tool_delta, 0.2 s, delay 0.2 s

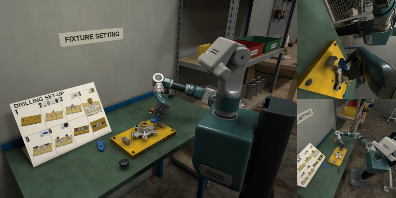R 50 584 1028, -44 80 -41, 68 -1 -74, 10, tips 15 29 124, 15 65 125, 7 45 63, -11 43 56, -22 42 51. Base. Camera 678, 0 42 91, 100 0 0

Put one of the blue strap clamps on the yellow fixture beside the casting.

R510499514500501500490t501517495i502484495m500500500r500500500l501499501 B500500500
